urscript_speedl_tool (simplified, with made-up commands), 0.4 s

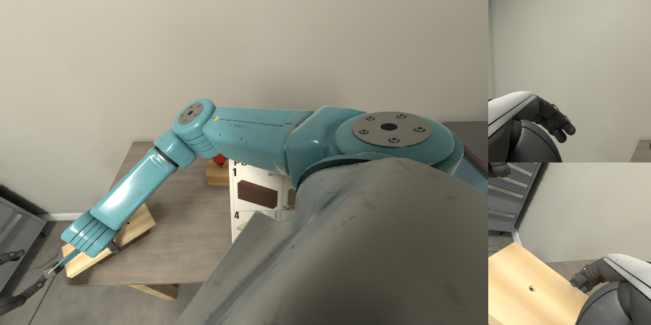R -374 545 201, -11 99 -5, -61 -3 79, 85, tips 14 -3 125, 22 96 126, 4 97 125. L -474 476 103, 7 58 81, 67 58 -47, 58, tips 15 -10 124, 21 -83 126, 4 -83 125. Base. Head -55 49. Camera 629, 0 76 65, 100 0 0

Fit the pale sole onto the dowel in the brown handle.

right: speedl(in_tool([0.000, -0.001, 0.011, 0.00, 0.00, 0.00]), a=5)
right: rq_move(71)
right: set_thumb([0.004, 0.000, 0.000])
right: set_index([0.000, 0.000, 0.000])
right: set_middle([0.000, 0.000, 0.000])
left: speedl(in_tool([0.000, 0.000, 0.000, 0.00, 0.00, 0.00]), a=5)
left: rq_move(101)
left: set_thumb([0.000, 0.000, 0.000])
left: set_index([0.000, 0.000, 0.000])
left: set_middle([0.000, 0.000, 0.000])
set_base([0.000, 0.000, 0.000])
set_head([0.00, 0.00])
